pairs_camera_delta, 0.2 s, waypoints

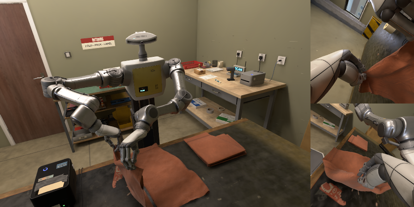R -201 219 865, 8 90 43, 98 -14 11, 0, tips 18 46 133, 26 60 136, 6 59 135, -11 53 131. L -97 253 698, 11 99 -10, 72 -1 70, 0, tips 18 -46 132, 25 -60 135, 6 -58 134, -11 -56 131. Base. Camera 768, -8 -90 -42

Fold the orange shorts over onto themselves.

R: position x=-58 y=+70 z=+5 rotation rx=+0.0 ry=+3.4 rz=+1.5 thumb thumb_x=+1 thumb_y=+13 thumb_z=-5 index index_x=-3 index_y=-10 index_z=-4 middle middle_x=+0 middle_y=-5 middle_z=-2 ring ring_x=+0 ring_y=+1 ring_z=+0 | L: position x=-44 y=+36 z=+11 rotation rx=-3.9 ry=-6.6 rz=+5.4 thumb thumb_x=+0 thumb_y=-9 thumb_z=-4 index index_x=-1 index_y=+8 index_z=-3 middle middle_x=+0 middle_y=+2 middle_z=-1 ring ring_x=+0 ring_y=-1 ring_z=-1 | base forward=+0 left=+0 turn_left=+0.0
